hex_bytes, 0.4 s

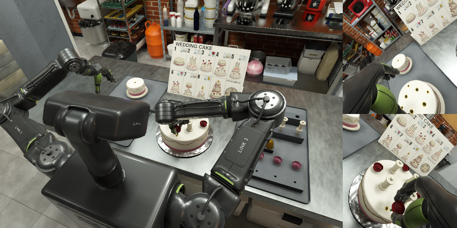R -25 671 592, 0 100 1, 38 -1 93, 23, tips 15 28 124, 24 65 125, 6 67 125, -10 43 56, -22 42 51. L -335 574 770, 0 100 -1, -38 -1 -92, 96, tips 15 12 123, 21 -106 124, 4 -106 125, -13 -107 122, -28 -104 102. Base. Camera 826, -5 70 71, 100 7 0

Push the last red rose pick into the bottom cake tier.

80C81283781F800800E8A800800800800800800800800800800800800800800800800800800800800800000800800800800800800800800800800800800800800800800800800
